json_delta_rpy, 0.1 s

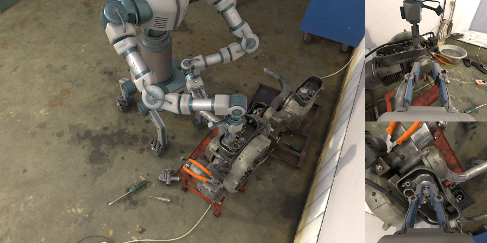R 625 -40 544, 0 0 -100, -94 35 0, 16. L 422 -25 555, 94 -31 -17, -31 -95 -1, 30. Base. Camera 1030 -596 1575, -47 35 -81, 60 80 0

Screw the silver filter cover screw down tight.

{"right": {"grip": 0.24}}
